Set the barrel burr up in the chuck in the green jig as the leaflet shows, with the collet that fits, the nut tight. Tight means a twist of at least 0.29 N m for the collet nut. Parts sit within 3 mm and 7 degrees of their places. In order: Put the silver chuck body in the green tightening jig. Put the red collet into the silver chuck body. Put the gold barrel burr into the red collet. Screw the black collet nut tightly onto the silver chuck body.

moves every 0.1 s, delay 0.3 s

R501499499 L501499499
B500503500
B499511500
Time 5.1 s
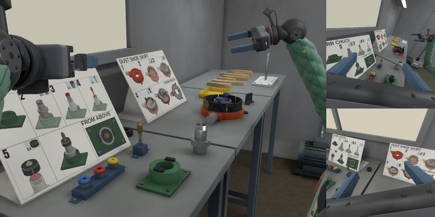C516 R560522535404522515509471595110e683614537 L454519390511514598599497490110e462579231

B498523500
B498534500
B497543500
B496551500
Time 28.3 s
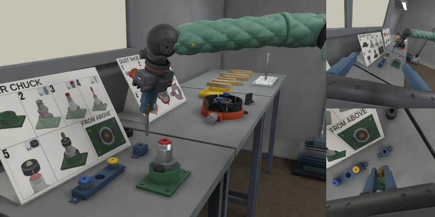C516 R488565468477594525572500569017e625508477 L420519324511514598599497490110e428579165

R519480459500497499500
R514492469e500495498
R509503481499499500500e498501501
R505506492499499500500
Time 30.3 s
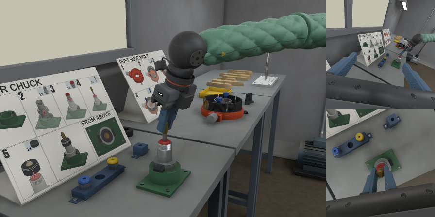C516 R500570440476594522567500574017e630508476 L420519324511514598599497490110e428579165

hold
R501500499500500499518
hold
hold
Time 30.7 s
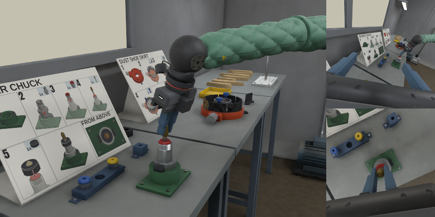C516 R500572440475594522567500574017e630509476 L420519324511514598599497490110e428579165

hold
R501497501500500500537
R501487504
R499478510499499499500
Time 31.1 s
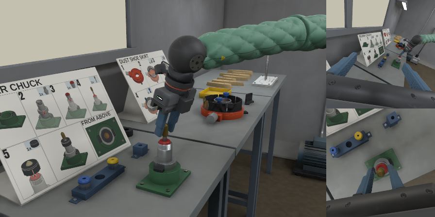C516 R500572440476594522567499574035e629509476 L420519324511514598599497490110e428579165

R496481526497498498500
R493489542496497496500e498509505
R493497551496497495500e494511507
R492500552497497495500e491506506
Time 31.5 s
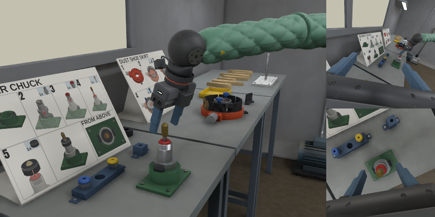C516 R500568442477595522567499574072e630508476 L420519324511514598599497490110e428579165

R490501551497497495500e486500504
R487500549497497495500e481496504
R484499549497497496500
R482499548497497496500
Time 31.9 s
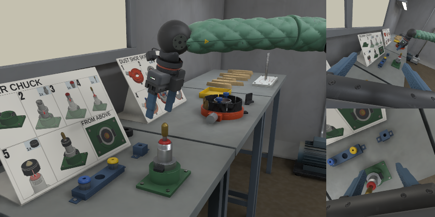C516 R496565462482597515563499577072e630512478 L420519324511514598599497490110e428579165

R479500547498497496500
R476499546498497496500
R475499545498498497500e458490503
R474499544498498497500e456494503
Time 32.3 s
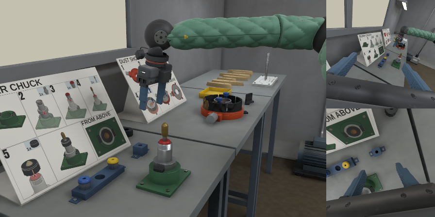C516 R490566484489599509560500580072e622510479 L420519324511514598599497490110e428579165

R474503544498498497500e453496503
R474508544498498497500e450498503
R476518540499498497500e452503504
R480528534499498498500e456510505
